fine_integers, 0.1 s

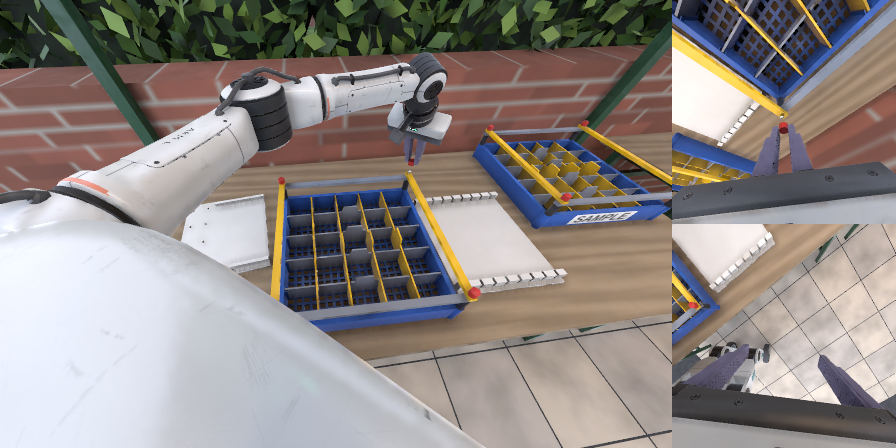R 350 -371 295, 0 1 -100, -8 -100 -1, 128. L 725 160 176, 45 1 -89, -1 100 0, 16. Base. Head 33 50. Camera 135 41 547, 54 35 -77, 54 -84 0
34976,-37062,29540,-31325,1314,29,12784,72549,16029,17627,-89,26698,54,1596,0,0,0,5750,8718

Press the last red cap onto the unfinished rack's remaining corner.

34974,-37011,29595,-31318,1315,32,12784,72851,15738,16478,-28,26732,15,0,-2,4,1,5744,8718
